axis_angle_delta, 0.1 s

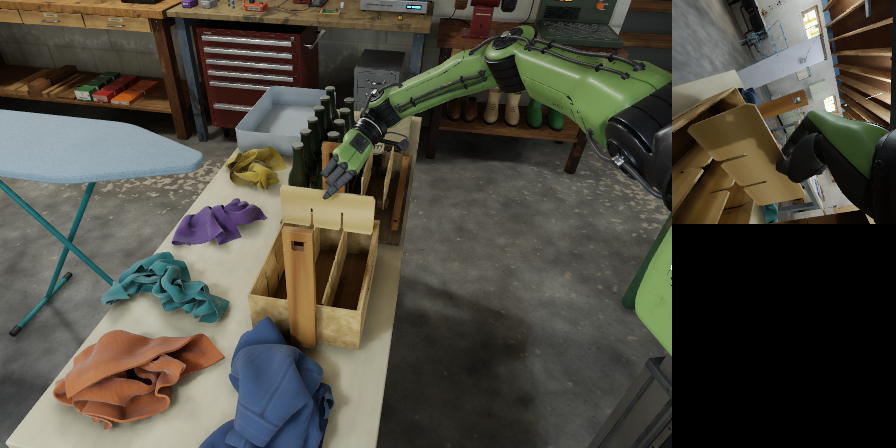R 417 -553 231, 61 4 -79, 30 91 28, 0, tips 15 43 123, 17 54 126, 6 45 63, -10 43 55. Base. Camera 516 248 773, -11 -78 -61, -99 14 1

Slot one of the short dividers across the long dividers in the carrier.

position: 0.1 0.0 -1.8; rotation: 0.60 -0.01 0.80 0.4; thumb: 0.9 2.4 -1.2; index: 0.4 -2.8 -1.4; middle: 0.0 0.0 0.0; ring: 0.0 0.0 0.0
base: 0.0 0.0 0.0
